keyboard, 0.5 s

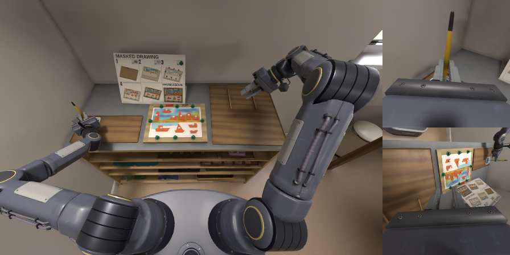R 247 495 515, -64 77 -1, -77 -64 0, 28. L -594 666 529, -58 11 81, 81 1 59, 12. Base. Head 0 56. Camera 767, 0 83 56, 100 0 0

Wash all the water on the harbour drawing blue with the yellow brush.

L> d1 w1 x12
